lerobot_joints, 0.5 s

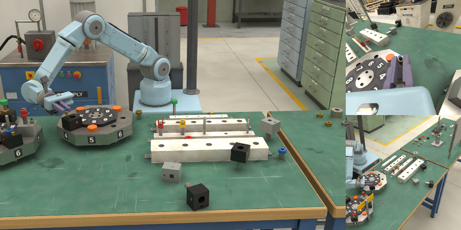R joints 49 49 -5 89 48 110 4, 556 -321 137, 72 68 -13, 69 -73 2, 11. Torso joints 480. Base. Camera 1801 0 655, -92 4 -40, 5 100 0
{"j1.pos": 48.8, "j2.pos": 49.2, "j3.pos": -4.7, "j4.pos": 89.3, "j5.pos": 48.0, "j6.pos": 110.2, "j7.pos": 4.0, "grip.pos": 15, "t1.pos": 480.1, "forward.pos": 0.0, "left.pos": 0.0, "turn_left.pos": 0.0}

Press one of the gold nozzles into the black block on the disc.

{"j1.pos": 49.2, "j2.pos": 50.4, "j3.pos": -4.2, "j4.pos": 89.1, "j5.pos": 47.9, "j6.pos": 110.6, "j7.pos": 3.6, "grip.pos": 0, "t1.pos": 480.1, "forward.pos": 0.0, "left.pos": 0.1, "turn_left.pos": 0.0}
